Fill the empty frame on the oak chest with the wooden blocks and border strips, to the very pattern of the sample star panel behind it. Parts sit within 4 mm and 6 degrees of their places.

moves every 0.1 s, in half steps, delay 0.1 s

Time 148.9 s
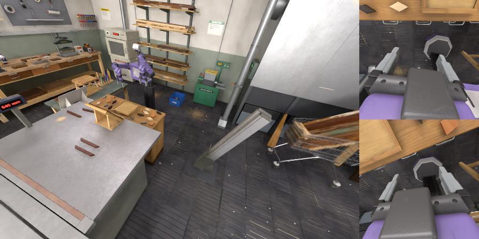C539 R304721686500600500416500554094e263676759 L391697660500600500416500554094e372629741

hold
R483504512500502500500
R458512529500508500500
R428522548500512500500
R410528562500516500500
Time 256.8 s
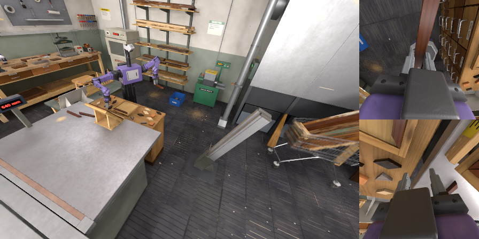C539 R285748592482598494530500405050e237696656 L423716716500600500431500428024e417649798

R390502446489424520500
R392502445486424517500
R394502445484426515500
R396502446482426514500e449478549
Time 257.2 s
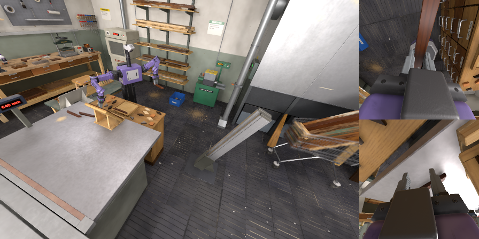C539 R266748582477595479568500427050e229694662 L423716716500600500431500428024e417649798

R397502442481426512500e455476551
R402504437481428510500
R412504423484444506500
R426502408489464503500
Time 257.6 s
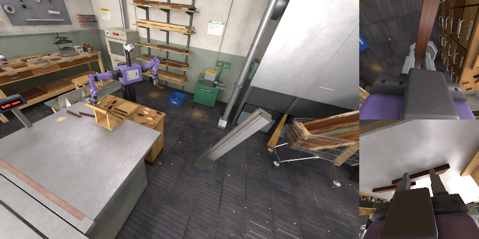C539 R249749573484591461593500462050e221691669 L423716716500600500431500428024e417649798

R446504402
R465506407
R481504425498498500500
R491502446
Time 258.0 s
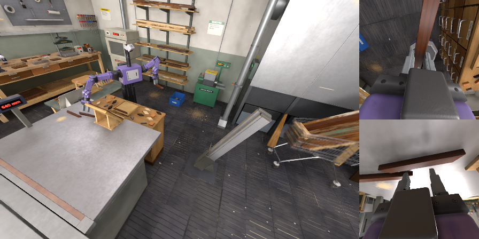C539 R238750557489589455597500477050e227694664 L423716716500600500431500428024e417649798

R495500470
hold
hold
hold
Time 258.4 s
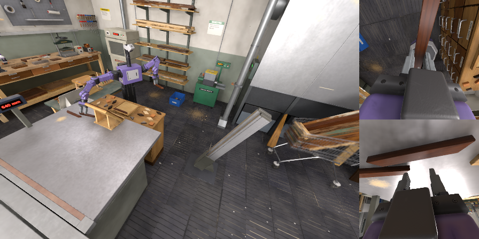C539 R237750550490588454598500478050e233696659 L423716716500600500431500428024e417649798

hold
hold
R500512498
R500526498
R501536496
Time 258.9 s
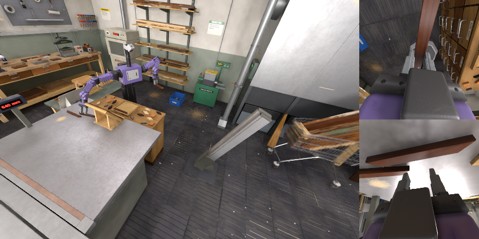C539 R237751550490588454597500478050e233696658 L423716716500600500431500428024e417649798

R500538498
R500534500
R501526504
R505514520
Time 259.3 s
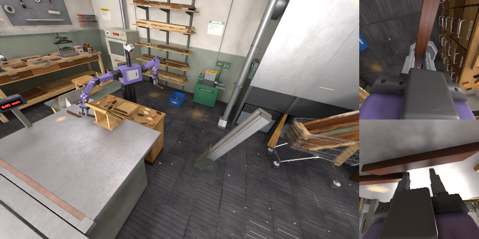C539 R237757549489588454597500478050e235697658 L423716716500600500431500428024e417649798

R509506539
R514502561
R516500578
R518500585
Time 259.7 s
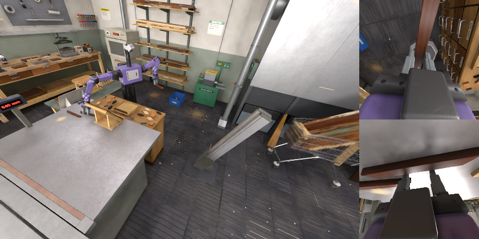C539 R238759556489588454597500478050e229695661 L423716716500600500431500428024e417649798

R519500583e452468552
R516500570
R514500553
R505492520
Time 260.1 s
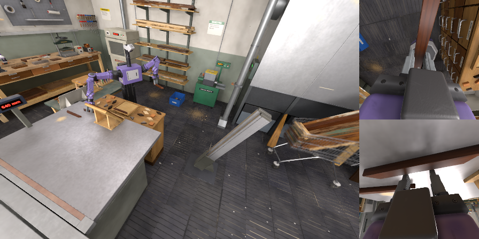C539 R241759569489588454597500478050e220690671 L423716716500600500431500428024e417649798

R499486494
R496488483
hold
R499498496
